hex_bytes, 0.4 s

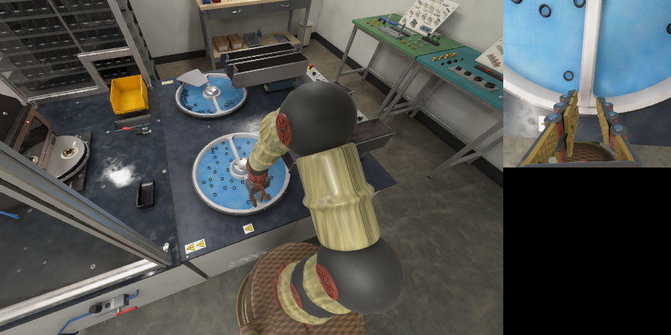R 29 837 413, 2 100 0, 89 -1 46, 27. Base. Camera 902, 0 81 58, 100 0 0

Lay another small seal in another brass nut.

C736118287FC7FD843CBC800800800
